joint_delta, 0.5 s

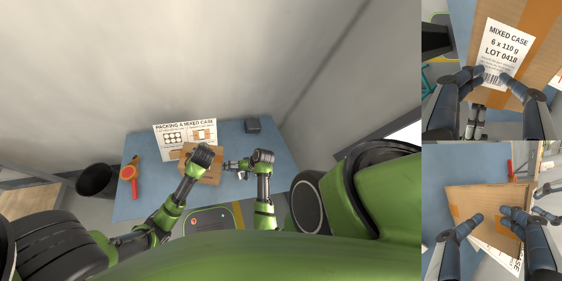R joints 17 -20 120 16 -100 -90, 356 -153 222, 20 81 -56, 13 54 83, 28, tips 0 -23 145, 12 22 147, -12 22 147. L joints -45 -2 121 -24 -86 -146, 394 -29 285, 0 -1 -100, 100 -10 0, 26, tips 0 22 146, 12 -21 146, -12 -21 147. Torso joints 723. Base. Camera 98 -11 998, 51 -9 -86, -17 -99 0

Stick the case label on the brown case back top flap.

R510504499500494491501t500498500i500502500m500502500 L488507496497491510504t500503500i500494501m500498500 B500500500
